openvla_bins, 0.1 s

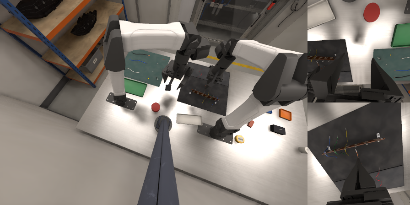R 328 -95 636, -5 45 89, -89 -42 17, 0. L 94 -95 553, 2 36 93, -83 -52 21, 75. Camera 617, 0 -36 -93

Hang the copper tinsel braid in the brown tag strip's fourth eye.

128 128 128 128 129 129 0 128 128 128 128 128 128 255
